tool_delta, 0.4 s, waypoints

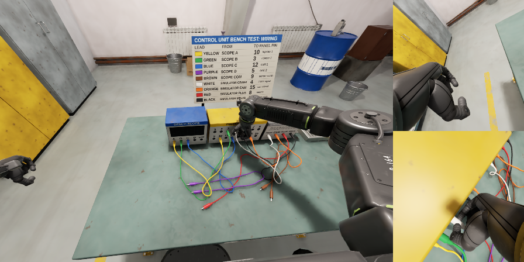R 191 517 463, -57 82 2, 82 57 6, 0, tips 14 30 89, 16 47 92, 5 38 52, -8 36 47, -18 35 43. L -516 414 203, 4 100 3, 57 0 -82, 14, tips 14 -21 91, 14 -58 91, 5 -36 62, -9 -34 56, -18 -33 50. Base. Head -5 46. Camera 602, 0 72 69, 100 0 0

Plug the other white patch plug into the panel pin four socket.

R505499501500500500499t503521487i505479484m500499501r500500500l500500500 L500499500499500499501t500500500i500500500m500500500r500500500l500500500 B500500500 E501500
